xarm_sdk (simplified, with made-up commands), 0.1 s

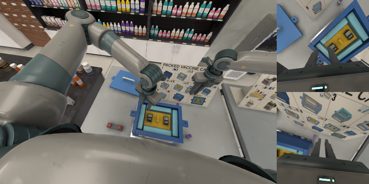R 502 -287 177, 0 1 -100, 16 -99 -1, 18. L 359 7 177, 0 0 -100, -59 -81 0, 40. Base. Camera 124 11 693, 52 10 -85, 18 -98 0
right.set_servo_cartesian([501.5, -286.8, 176.9, -179.7, -0.1, 8.9])
right.set_gripper_position(120)
left.set_servo_cartesian([359.3, 7.4, 176.7, 179.8, -0.2, -35.8])
left.set_gripper_position(266)
base.move(0.0, 0.0, 0.0)

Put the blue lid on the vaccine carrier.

right.set_servo_cartesian([501.7, -287.1, 176.7, -179.8, -0.1, 8.9])
left.set_servo_cartesian([381.3, 22.9, 174.9, 179.9, -0.1, -14.3])
base.move(0.1, -0.2, 0.0)
